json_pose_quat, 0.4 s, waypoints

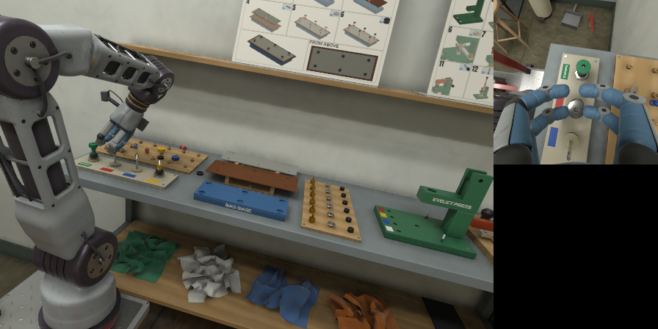R 539 97 57, -10 49 -87, 98 18 -1, 12, tips 18 -15 129, 18 12 128, -18 18 130, -18 -18 130. Base. Camera -172 -417 379, 92 14 -36, 21 -97 15
{"arm": {"position": [0.539, 0.097, 0.057], "rotation": [0.200, -0.619, -0.742, -0.162], "gripper": 0.012, "thumb": [0.018, -0.015, 0.129], "index": [0.018, 0.012, 0.128], "middle": [-0.018, 0.018, 0.130], "ring": [-0.018, -0.018, 0.130]}, "base": [0.000, 0.000, 0.000]}

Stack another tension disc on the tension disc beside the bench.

{"arm": {"position": [0.539, 0.097, 0.035], "rotation": [0.202, -0.617, -0.742, -0.167], "thumb": [0.018, -0.016, 0.128], "middle": [-0.018, 0.013, 0.128], "ring": [-0.018, -0.014, 0.128]}}
